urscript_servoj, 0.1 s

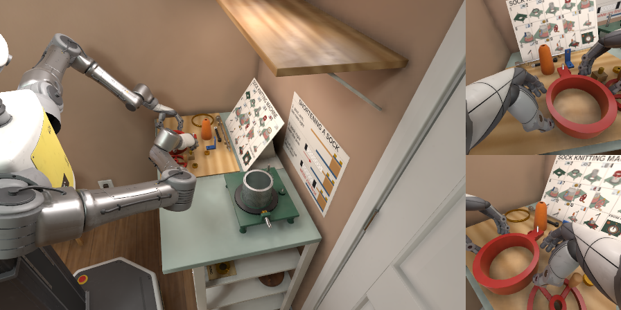R joints 69 -5 -93 74 20 -51 119, 523 369 53, -11 49 -87, 98 22 0, 62, tips 12 12 134, 25 89 136, 6 90 135, -11 90 131. L joints 19 95 -63 109 65 -4 48, 504 515 53, 1 -37 -93, -100 -4 0, 62, tips 12 -12 134, 25 -90 136, 6 -90 135, -11 -90 131. Torso joints 737. Base. Camera 345 -651 898, 30 69 -66, 93 -37 4
servoj([1.2044, -0.0934, -1.6224, 1.2934, 0.3565, -0.8837, 2.0803]) # right
rq_move(104) # right
set_thumb([0.012, 0.012, 0.134]) # right
set_index([0.025, 0.089, 0.136]) # right
set_middle([0.006, 0.090, 0.135]) # right
set_ring([-0.011, 0.090, 0.131]) # right
servoj([0.3358, 1.6528, -1.0984, 1.9042, 1.1328, -0.0723, 0.8432]) # left
rq_move(102) # left
set_thumb([0.012, -0.012, 0.134]) # left
set_index([0.025, -0.090, 0.136]) # left
set_middle([0.006, -0.090, 0.135]) # left
set_ring([-0.011, -0.090, 0.131]) # left
set_torso([0.737])
set_base([0.000, 0.000, 0.0000])

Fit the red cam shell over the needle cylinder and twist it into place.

servoj([1.2217, -0.1137, -1.6602, 1.2570, 0.3613, -0.8535, 2.1179]) # right
set_thumb([0.012, 0.011, 0.134]) # right
servoj([0.2585, 1.6203, -1.0144, 1.8969, 1.0596, -0.0922, 0.8899]) # left
rq_move(101) # left
set_thumb([0.013, -0.011, 0.134]) # left
set_index([0.025, -0.089, 0.136]) # left
set_base([0.000, 0.000, -0.0002])
